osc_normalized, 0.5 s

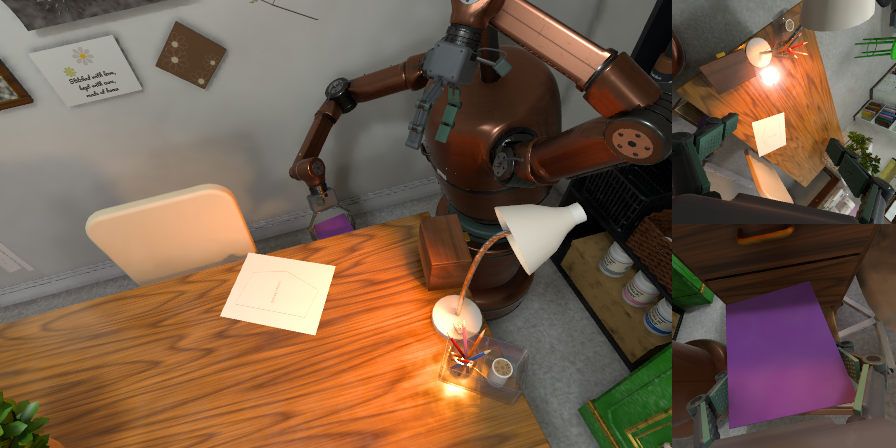R 603 24 588, -10 58 -81, 99 17 0, 125. L 419 325 1214, 42 33 -85, 65 55 53, 138. Camera 679 897 1754, -6 -63 -78, -97 23 -11

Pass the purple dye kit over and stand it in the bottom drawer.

[-0.051, 0.079, -0.705, -0.009, -0.008, 0.004, -0.74, 0.000, 0.000, 0.000, 0.000, 0.000, 0.000, -1.00]
